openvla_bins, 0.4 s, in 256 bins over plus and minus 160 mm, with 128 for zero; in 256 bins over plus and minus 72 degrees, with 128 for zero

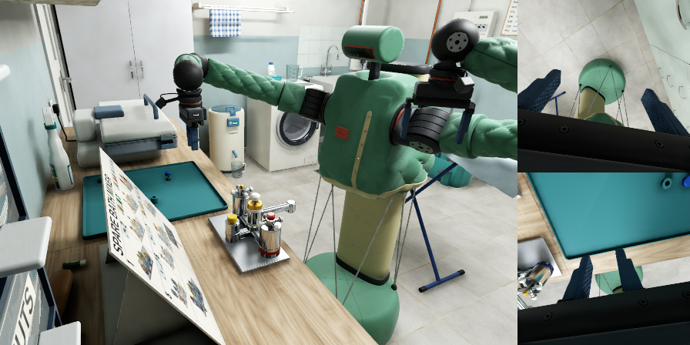R -207 -89 1023, -2 91 41, -43 -38 82, 32. L 410 -88 775, -2 91 41, -96 -14 26, 110. Base. Camera 1384, 2 -91 -41

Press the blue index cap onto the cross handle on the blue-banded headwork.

81 131 187 128 128 128 75 128 128 128 128 128 128 255 128 128 128
